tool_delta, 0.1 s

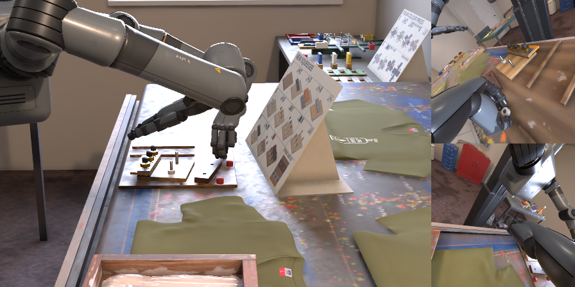R -85 467 1326, -3 100 3, -79 -5 62, 28, tips 58 103 74, 33 143 96, 6 153 101, -22 145 97. L 17 631 1830, 0 100 0, 34 0 94, 21, tips 17 -28 123, 25 -66 125, 6 -65 125, -13 -40 67. Base. Camera 657, 0 32 95, 100 0 0

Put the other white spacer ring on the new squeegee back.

R500500500500500500501t500500500i500500500m500501500r500500500 L500500502500500500492t500496500i500505500m500505500r500500500 B500500500
